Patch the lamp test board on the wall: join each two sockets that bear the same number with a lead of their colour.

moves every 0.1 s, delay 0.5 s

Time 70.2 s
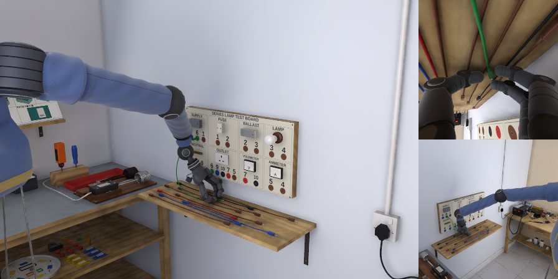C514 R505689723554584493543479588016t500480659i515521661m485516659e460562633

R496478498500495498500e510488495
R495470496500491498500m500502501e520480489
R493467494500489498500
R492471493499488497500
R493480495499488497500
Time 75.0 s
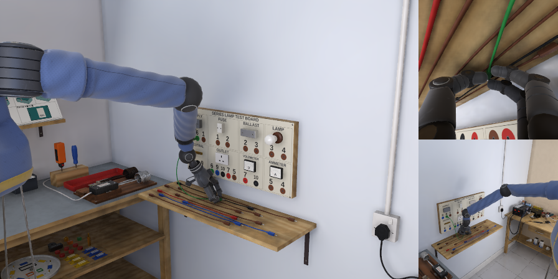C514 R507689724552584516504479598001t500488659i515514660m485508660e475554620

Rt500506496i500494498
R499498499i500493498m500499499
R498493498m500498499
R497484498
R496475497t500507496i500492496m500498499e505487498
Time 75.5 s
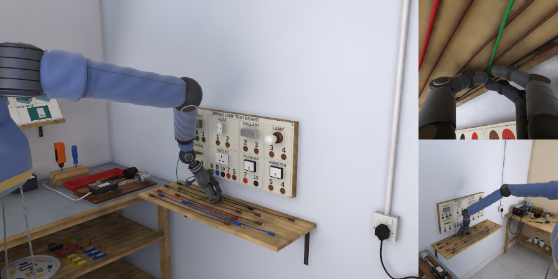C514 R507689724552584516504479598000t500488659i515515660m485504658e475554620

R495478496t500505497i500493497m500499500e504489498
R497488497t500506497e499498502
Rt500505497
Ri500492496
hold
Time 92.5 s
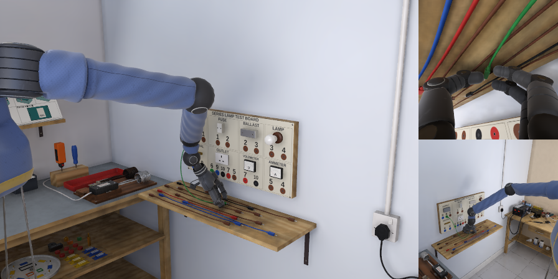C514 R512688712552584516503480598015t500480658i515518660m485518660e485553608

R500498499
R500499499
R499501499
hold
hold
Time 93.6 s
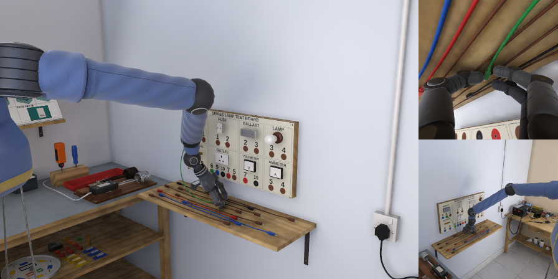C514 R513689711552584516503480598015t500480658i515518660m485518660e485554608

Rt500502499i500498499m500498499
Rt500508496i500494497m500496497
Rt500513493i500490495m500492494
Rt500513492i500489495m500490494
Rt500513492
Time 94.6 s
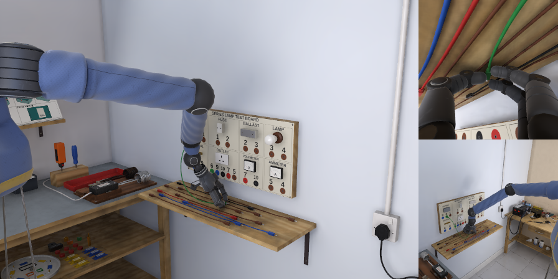C514 R513689711552584516503479598005t500485658i515513658m485511661e485554608

R498475499t500509495e503489499
R498482500e500493502
R498493500e497499505
Re497503504
hold
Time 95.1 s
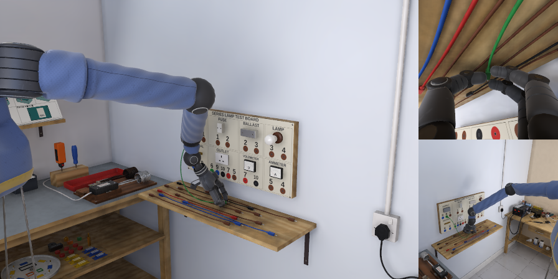C514 R513688711552584516503480598004t500486658i515513658m485512661e486553607

hold
hold
R499508499
R499518499
R498518499
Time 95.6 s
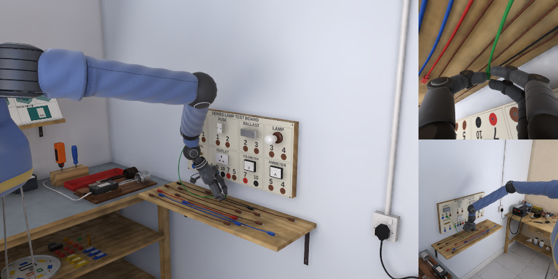C514 R513681711552584516503480598004t500486658i515513659m485512661e487548607

R498511499
R499504499
hold
hold
hold
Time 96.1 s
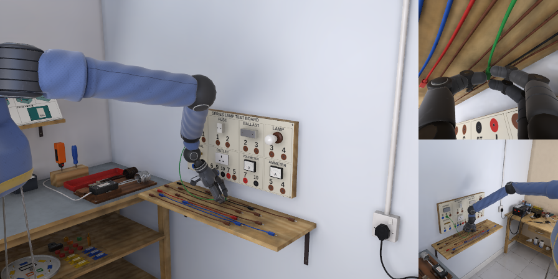C514 R513686711552584516503480598004t500486658i515513659m485512661e486551607

Rt500507496i500495498m500493496
Rt500502499i500498500m500498499
Rt500499500i500501500m500501500
Rt500498500i500502500m500502500
Rt500496500i500504500m500504500
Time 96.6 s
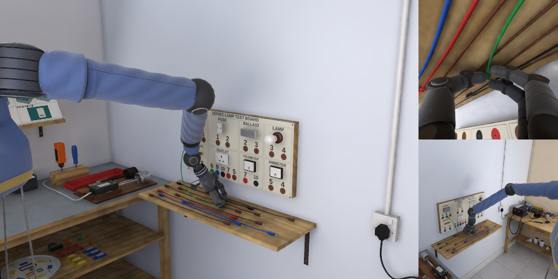C514 R513689711552584516503480598004t500486658i515513659m485512661e485554608

Rt500495500i500505500m500505500
Rm500507500
Rm500505499
hold
Rt500499500
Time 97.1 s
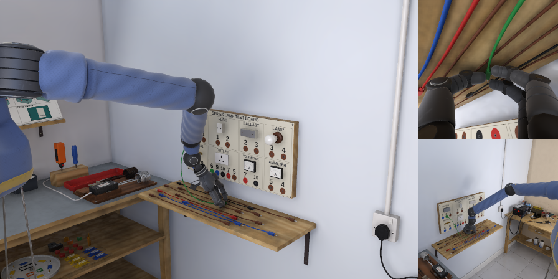C514 R513689711552584516503480598007t500484659i515514660m485513661e485554608

hold
hold
R499495499m500499500
R499481499
R499466500e505483498
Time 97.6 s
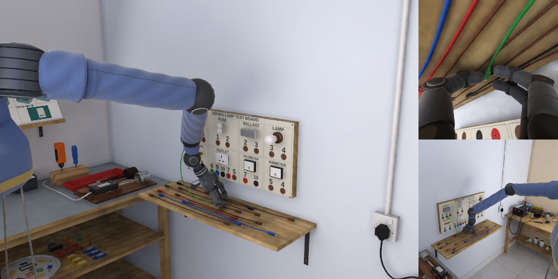C514 R513689711552584516503480598017t500480658i515519660m485520660e485554608

R498459500e505479499
R498461500
R499476499
R499491500
hold
hold
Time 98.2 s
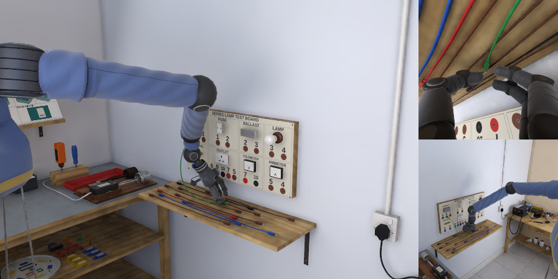C514 R513684711552584516503480598017t500479658i515519660m485519660e488549606

hold
hold
R498510498500506500500t500501500m500499500
R498524498500511500500t500504498i500497499m500496498
R498530499500513499500t500502500i500499500m500499500
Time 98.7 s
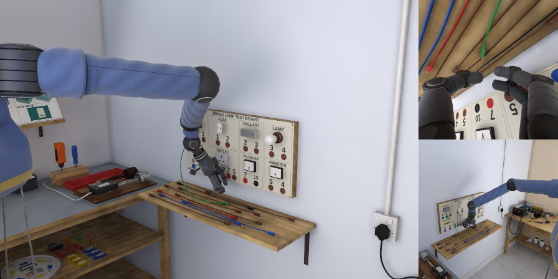C514 R513672711552584516503480598017t500479658i515519660m485519660e489543605

R498527499500512499500t500505498i500496499m500496499e477525523
R497521498500507499500t500501500i500499500m500499500
R498514499t500499501i500500501m500501501
R499508498
R500503498500500500500t500498501i500501501
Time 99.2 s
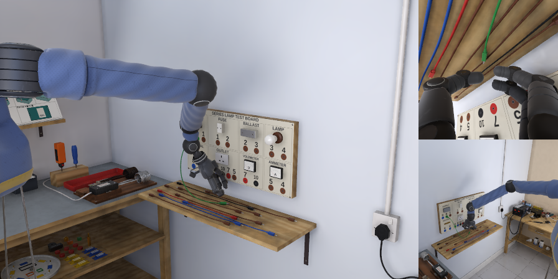C514 R512677711553584511511480597015t500481658i515519659m485518660e486548608

R499501499
hold
hold
hold
hold
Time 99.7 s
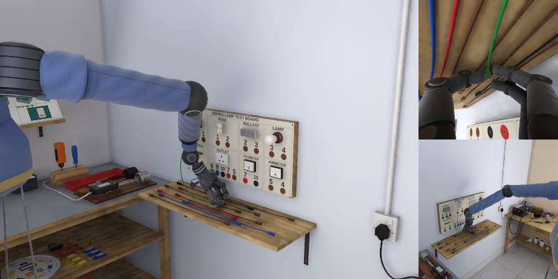C514 R512689711555584505522480595012t500482658i515517660m485517660e480556614

R499498500
R500497500i500501501
R500497500
Ri500501500
R499499500
R499501499
hold
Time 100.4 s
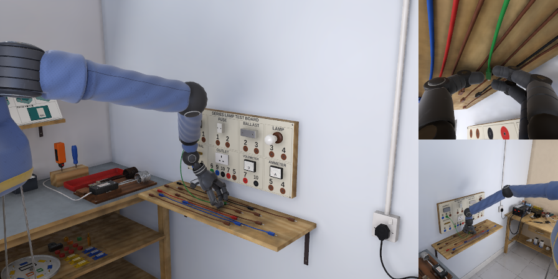C514 R512689711554584505522480595013t500481658i515517660m485517660e479557615

hold
Ri500499500
hold
Rt500504501i500496501m500496500
Rm500495500
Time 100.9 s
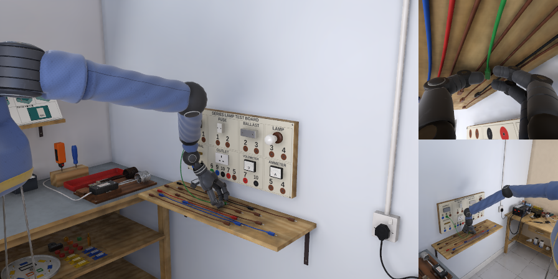C514 R513689711554584505523480595014t500481658i515518660m485517660e479557615

Rt500504500i500495500m500495500
Rt500504500i500495500m500495500
Rt500504500i500495500m500495500
Rt500499500i500499500m500495500
R499501498m500495500
Rm500495500
Rt500502499i500498500m500499499
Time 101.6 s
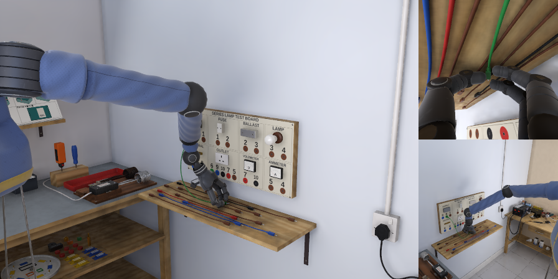C514 R513689711554584505523479595007t500485659i515516660m485513660e479557615

Rt500508496i500494498m500496497
Rt500512493i500490496m500493495
Rt500512493i500489495m500492495
Ri500488495
Rt500511493m500495497
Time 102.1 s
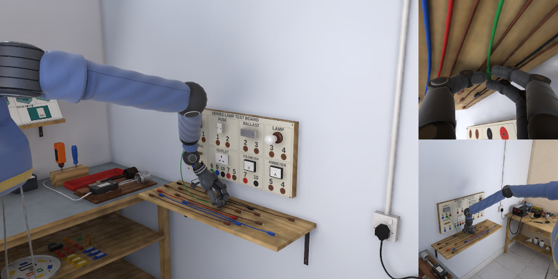C514 R513689711554584505523479595003t500485659i515515660m485506660e479557615

R499500499
R499495499t500512493i500487494m500495497
R499489499
R499480499t500510494i500488495m500496498
R499475499t500507496i500490496m500498499
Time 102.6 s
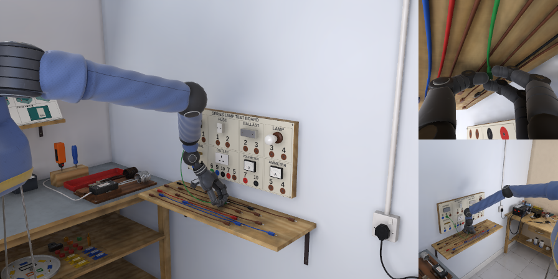C514 R513689711554584505523479595000t500489658i515515660m485501657e479557615

R499482499t500505497i500492497m500500501
hold
Rm500499500
Rm500499499
hold
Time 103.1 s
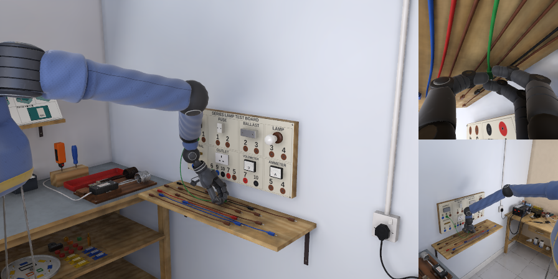C514 R513685711554584505522480595000t500489658i515516660m485501657e481555614

hold
R493490498500493500500t500508495i500490496m500497498e507492493
R486483498500485500500e514483487
R483486502500482500500t500509495i500489495m500496498
R480494507500482500500t500511493i500488494m500495497
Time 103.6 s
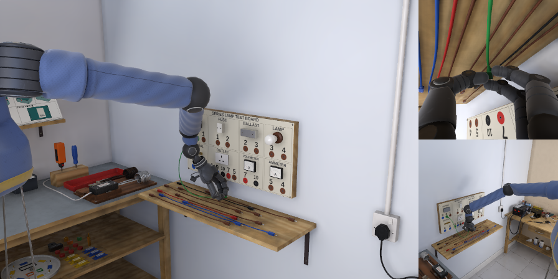C514 R513681711554584505522480595000t500489658i515515661m485502659e482553613

R481499511500483500500t500512492i500486493m500494496
R482501513500483500500t500514490i500485492m500493495
R483502514500482500500t500516489i500483491m500492494
R483503514500482500500t500517488i500482490m500491494e501497499
R485502515500483500500e500496501
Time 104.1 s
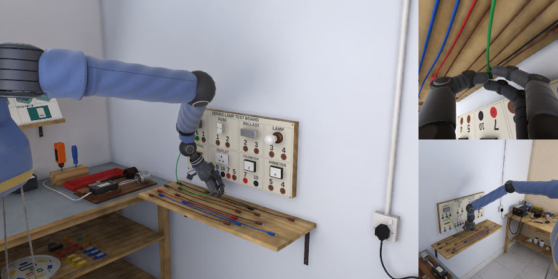C514 R509677711553584513508480598000t500489659i515515661m485501658e487547608

R486501516500482500500t500517488i500481490m500491494e499498502
R488500517500482500500m500491494e501498499
R491497519501482500500e501498499
R496493518500482500500e501496499
R500488516500484500500e502493498
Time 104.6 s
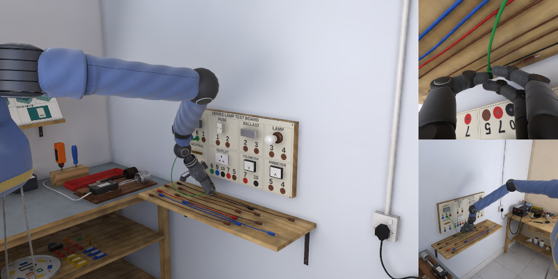C514 R498679719546583530472481594000t500490659i515515661m485500657e489544606

R501491509501490500500e501497499
R500496502t500516489
Rt500513491i500484491m500494496
Rt500510494i500487494m500497498
Rt500508495i500488494m500498499
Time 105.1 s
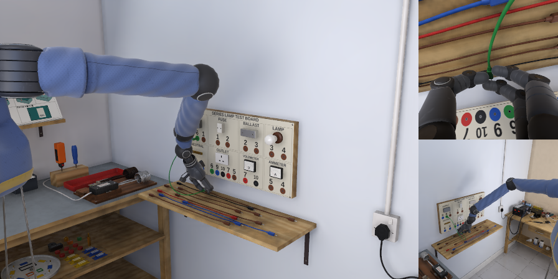C514 R493678730534583543442482580000t500490659i515515661m485499657e489541606

hold
R498490502500501501500
R498477507501503502500
R497467510501505503500
R497465511501506503500e498488505
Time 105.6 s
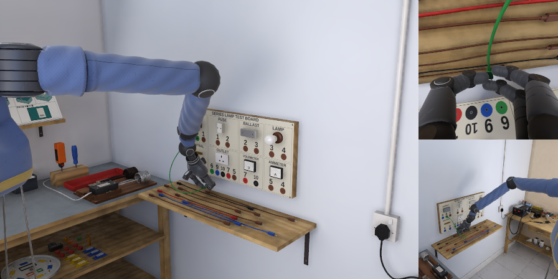C514 R494677733530583547435482574000t500490659i515515661m485500658e490539605

R499473510501504503500t500510494m500496498e497492506
R502487508t500509494m500497498e497499505
R504496506500501500500e495504507
R504499505e495504507
R504499504
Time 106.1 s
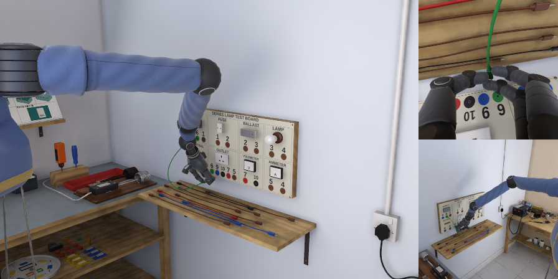C514 R493671735530583547438480576000t500489659i515515661m485500658e491536605

R503498503
R503497502
R502497502
hold
R499498500
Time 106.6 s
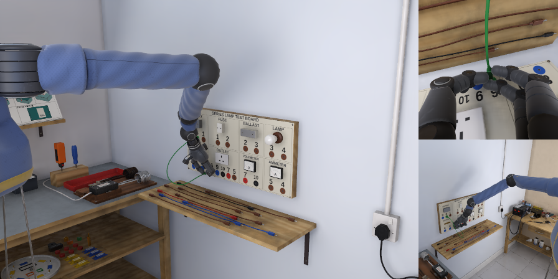C514 R495662740530584546443477579000t500489659i515515661m485500658e489533607

hold
hold
hold
hold
R501497502
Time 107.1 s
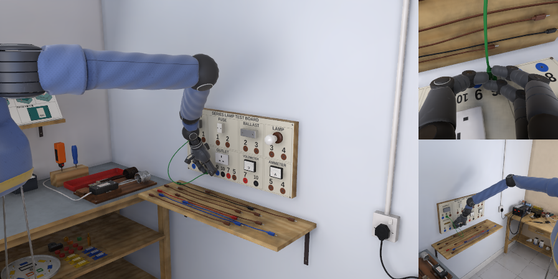C514 R497662741530584546443477579000t500489659i515515661m485500658e489534608

R503497504t500510494i500488494
R503498503
R502498502t500512492i500486493m500495496
Rt500514490i500484491m500493495
Rt500516489i500483490m500492495
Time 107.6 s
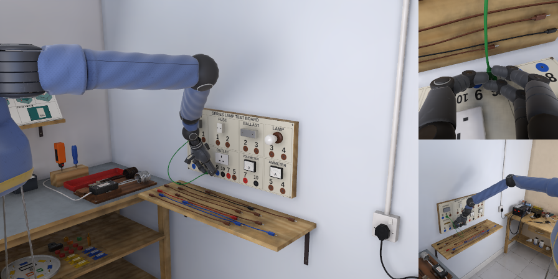C514 R497662742530584546443477579000t500489659i515515661m485500658e489534608

Rt500518487i500481489m500491494
Rt500520485i500479487m500490493
Rt500516489i500483491m500492495
R500498500t500506497i500494498m500497499
R498499499501501500500t500499500i500501500m500501500
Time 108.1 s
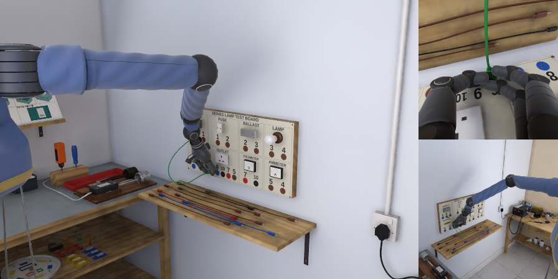C514 R498662743530584546442477579000t500489659i515515661m485500658e488534608

R497500498505505500500t500498500i500502500m500503500
R496501496510508499500t500496500i500504500m500504500
R496501495513510498500t500495500i500505500m500504500
R497501495514510498500t500493500i500506499m500514501e504515491
R497501497513510498500i500502499m500514501e502514494
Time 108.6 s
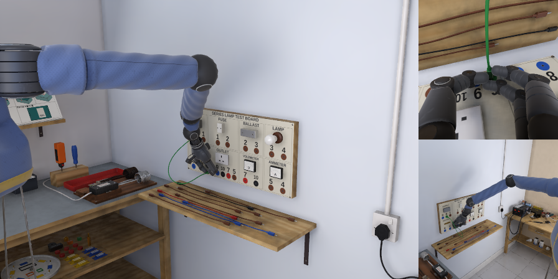C514 R498662743530583546442477578000t500489659i515515661m485499658e488534608

R497502498513510498500i500498499m500511501
R498503499514510498500m500505501
R499502499513509498500m500502501
R499501499508505499500m500501501
hold
